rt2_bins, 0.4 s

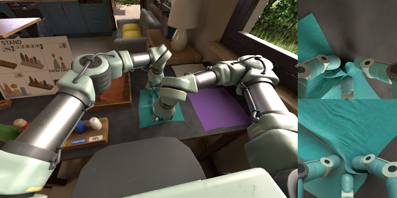R 380 -119 16, 23 5 -97, -97 7 -22, 21, tips 0 -20 147, 15 7 145, -16 9 146. L 591 -131 18, 24 4 -97, 97 -7 24, 24, tips 0 20 146, 18 -10 147, -18 -10 146. Base. Head -10 48. Camera 103 -15 472, 66 -12 -75, -17 -98 0

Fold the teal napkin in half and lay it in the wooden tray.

0 127 130 128 127 128 128 232 128 134 128 121 123 127 132 126 128 128 128 128 128 128 128 202 128 128 128 128 128 128 128 128 128 128 128 128 128 128
